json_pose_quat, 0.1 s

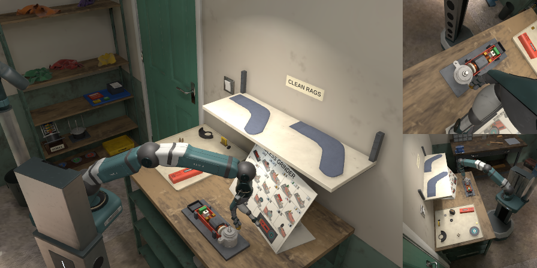R 208 -651 124, -17 -57 -80, 23 77 -59, 96, tips 15 -12 123, 21 105 124, 4 103 126. Base. Camera -700 -923 1139, 75 38 -54, 44 -90 -2
{"arm": {"position": [0.208, -0.651, 0.124], "rotation": [0.048, -0.136, -0.940, 0.309], "gripper": 0.096, "thumb": [0.015, -0.012, 0.123], "index": [0.021, 0.105, 0.124], "middle": [0.004, 0.103, 0.126]}, "base": [0.000, 0.000, 0.000]}

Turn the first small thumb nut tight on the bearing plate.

{"arm": {"position": [0.187, -0.639, 0.119], "rotation": [0.129, -0.378, -0.870, 0.290], "index": [0.021, 0.106, 0.125], "middle": [0.004, 0.108, 0.125]}, "base": [0.000, 0.000, -0.001]}
